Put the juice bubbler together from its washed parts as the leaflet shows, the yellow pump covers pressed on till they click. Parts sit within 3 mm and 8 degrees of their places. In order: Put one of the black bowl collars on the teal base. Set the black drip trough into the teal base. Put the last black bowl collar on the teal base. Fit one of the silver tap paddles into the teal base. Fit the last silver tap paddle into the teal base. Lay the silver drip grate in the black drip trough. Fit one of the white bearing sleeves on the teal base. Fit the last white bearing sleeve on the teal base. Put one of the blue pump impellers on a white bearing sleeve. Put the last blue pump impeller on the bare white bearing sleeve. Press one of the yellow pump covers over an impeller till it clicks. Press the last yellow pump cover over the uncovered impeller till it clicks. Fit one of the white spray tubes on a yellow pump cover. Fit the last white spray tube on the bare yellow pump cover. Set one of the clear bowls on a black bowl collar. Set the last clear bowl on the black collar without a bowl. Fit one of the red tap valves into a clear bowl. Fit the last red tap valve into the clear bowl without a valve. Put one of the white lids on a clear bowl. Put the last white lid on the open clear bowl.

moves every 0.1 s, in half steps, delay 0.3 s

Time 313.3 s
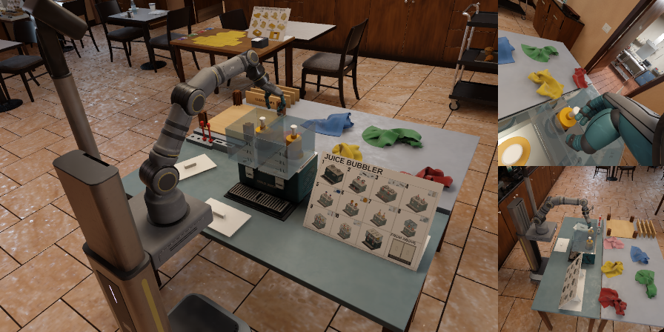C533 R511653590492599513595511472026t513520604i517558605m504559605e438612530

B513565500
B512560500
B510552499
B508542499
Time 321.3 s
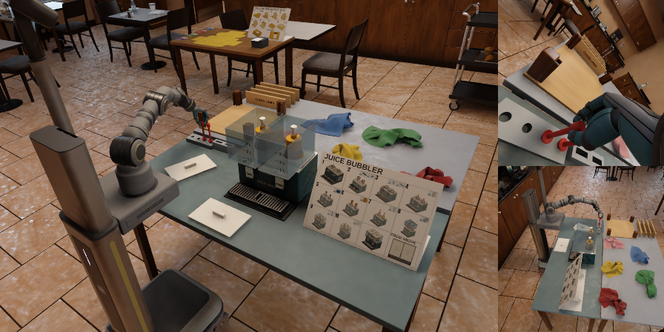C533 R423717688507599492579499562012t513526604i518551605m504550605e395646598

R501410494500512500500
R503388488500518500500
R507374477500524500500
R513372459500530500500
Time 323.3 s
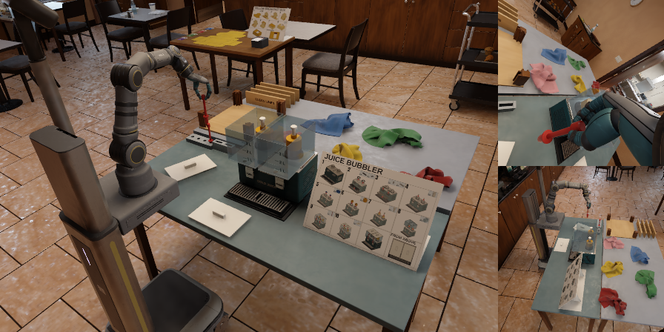C533 R442653623500600491600499493012t513526604i518551605m504550605e388602553

R578436398498532500500
R582436403498532500500
R583438407500530500500
R585440407500530500500
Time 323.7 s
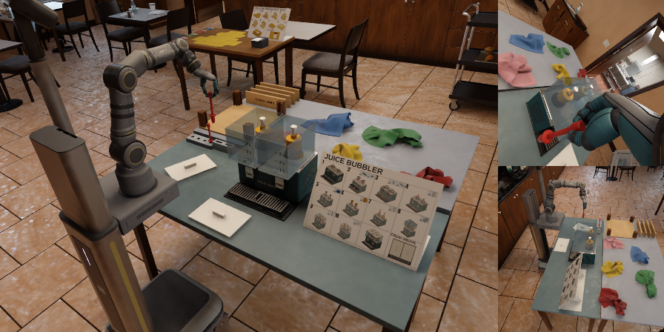C533 R454642605498599490597500474012t513526604i518551605m504550605e386600548

R587442405498530500500
R590454404498532498500
R589476406498532498500
R573524422500530498500
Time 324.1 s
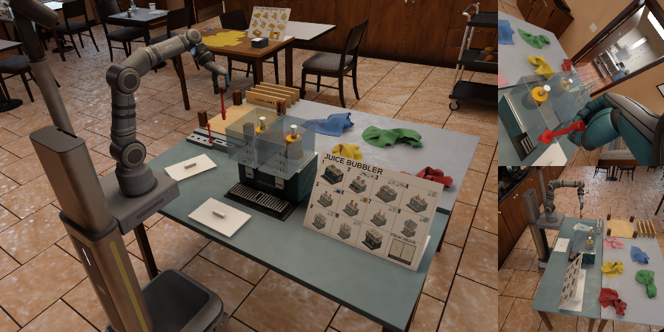C533 R468632589496599491590500457012t513526604i518551605m504550605e390601548

R553574444500524500500
R528612471
R512630487498506500500
R502634498
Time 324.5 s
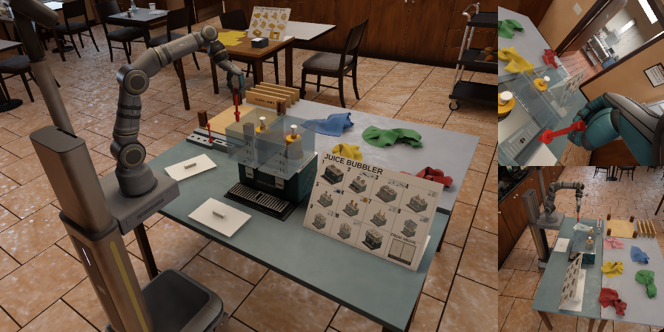C533 R481633575495599491582499442012t513526604i518551605m504550605e396603550

R500630500
R500610500
R500588500
R500562500
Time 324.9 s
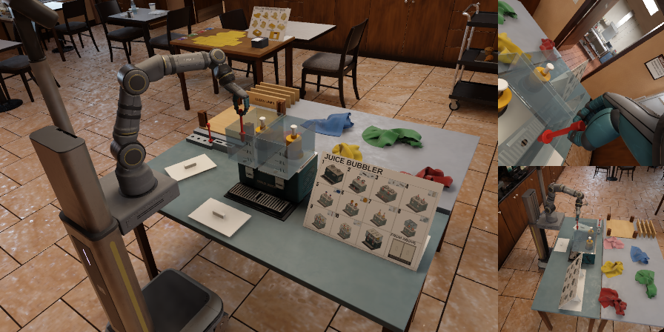C533 R482655573494599490580499440012t513526604i518551605m504550605e396603550

R500544500
R500526500
R500516500
R500508500
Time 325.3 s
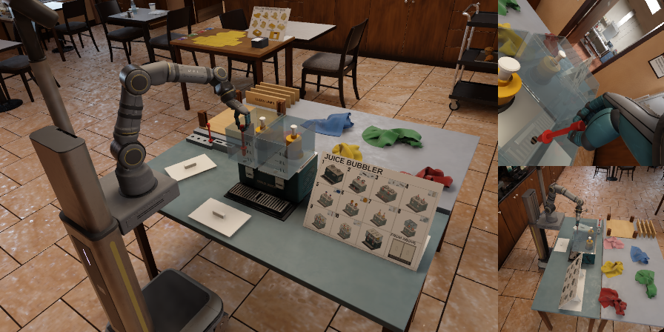C533 R482668573494599490580499440012t513526604i518551605m504550605e398603551

hold
hold
R502500500
hold
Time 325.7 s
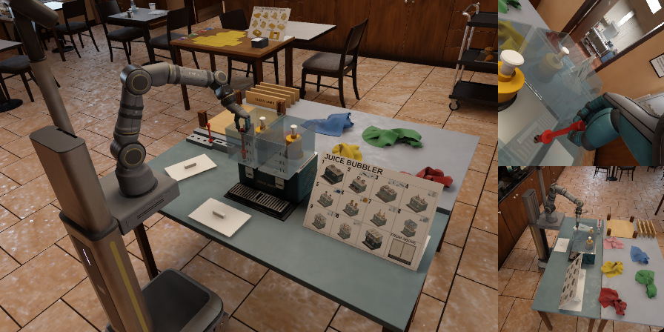C533 R482671573494599491580499440012t513526604i518551605m504550605e398604551

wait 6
R500500502
hold
hold
R502506500
R502510500
R502512498
R502510500
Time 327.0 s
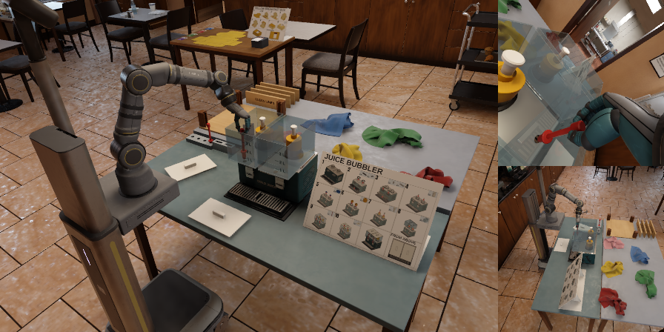C533 R482671574494599491580499440012t513526604i518551605m504550605e398604551

R500508500
R500508500
R500508500
R502508500
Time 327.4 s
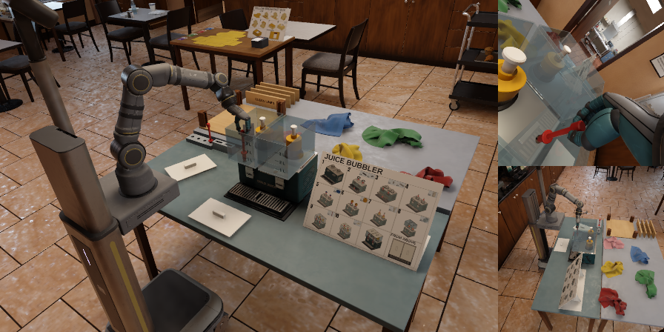C533 R482673574494599491580499440012t513526604i518551605m504550605e399604552

R502506500
hold
hold
R500500500
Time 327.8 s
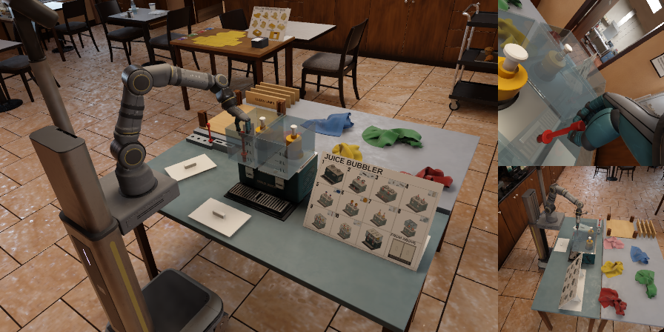C533 R482674574494599491580499440012t513526604i518551605m504550605e399604552

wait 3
R500514500
R500526500500500498500
R500534500
R500532500
R500526500
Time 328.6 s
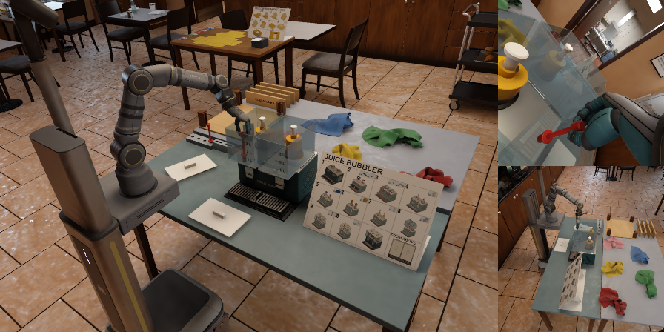C533 R482676574495599491580499440012t513526604i518551605m504550605e399604552

R500518500t500507499i499495499
Rt500502500i500498500m500499500
Rt500499500i500501500m500501500
Ri500502500m500502500
